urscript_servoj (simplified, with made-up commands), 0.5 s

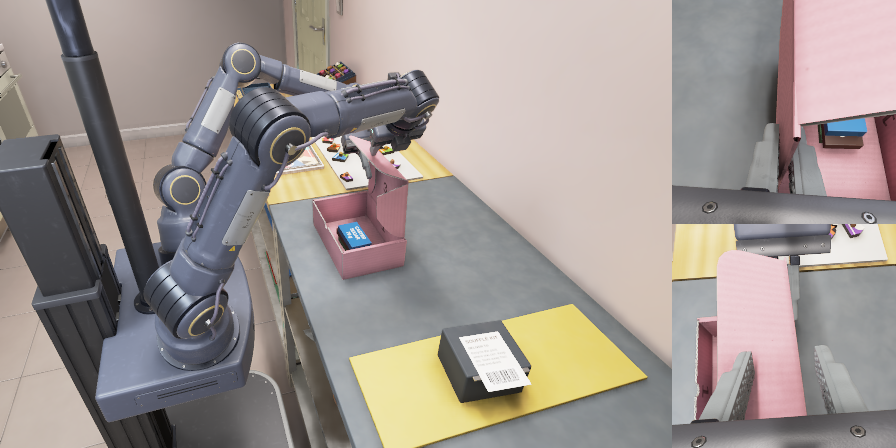R joints -27 34 -8 66 24 70 -76, 533 47 274, 6 65 -76, 100 -2 6, 46. L joints 14 36 10 75 25 74 -104, 546 148 155, -1 -76 -64, -100 2 -1, 7. Torso joints 467. Base. Camera 135 -818 708, 25 79 -56, 95 -31 0
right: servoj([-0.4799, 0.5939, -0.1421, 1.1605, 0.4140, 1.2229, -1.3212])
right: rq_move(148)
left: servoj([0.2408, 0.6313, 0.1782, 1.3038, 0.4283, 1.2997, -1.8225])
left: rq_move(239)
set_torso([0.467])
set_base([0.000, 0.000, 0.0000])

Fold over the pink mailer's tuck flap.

right: servoj([-0.4554, 0.6176, -0.1327, 1.2136, 0.4291, 1.1987, -1.3372])
left: servoj([0.2401, 0.6295, 0.1776, 1.3056, 0.4303, 1.2982, -1.8166])
left: rq_move(214)
